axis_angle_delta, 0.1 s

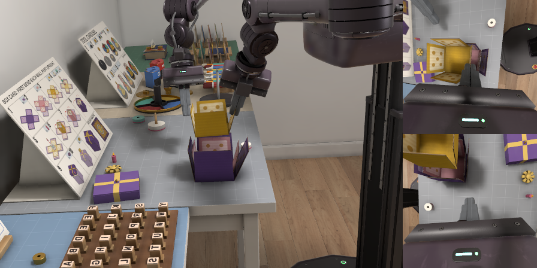R 463 -124 132, 6 40 -92, 99 -14 0, 0. L 373 40 178, 17 -41 -90, -92 27 -30, 0. Base. Camera 695 1123 568, -20 -91 -37, -97 23 -6

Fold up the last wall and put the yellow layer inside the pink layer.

right position: 0.0 0.0 0.0
left position: 0.0 0.0 -0.3
base: 0.0 0.0 0.0
